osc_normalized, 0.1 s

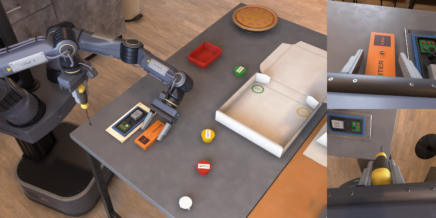R 421 -174 237, 0 0 -100, -12 -99 0, 29. L 623 -76 21, -26 -78 -58, -95 32 0, 73. Camera 1039 -834 1085, -29 61 -74, 92 39 -4

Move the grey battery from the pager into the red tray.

[0.000, 0.000, 0.000, 0.000, 0.000, 0.000, 1.00, -0.002, 0.062, 0.071, 0.000, 0.000, 0.000, -0.32]
